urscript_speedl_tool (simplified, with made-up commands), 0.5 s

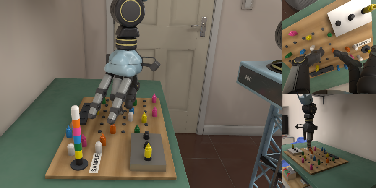R -40 322 672, -1 100 -4, -43 -4 -90, 28, tips 0 -27 176, 30 125 157, 0 25 178, -30 124 157. Camera 425, 1 39 92, 100 -3 0

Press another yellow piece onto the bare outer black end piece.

speedl(in_tool([-0.204, -0.087, 0.027, 0.02, 0.00, -0.05]), a=5)
rq_move(208)
set_thumb([0.000, 0.000, 0.000])
set_index([0.000, 0.000, 0.000])
set_middle([0.000, 0.000, 0.000])
set_ring([0.000, 0.000, 0.000])
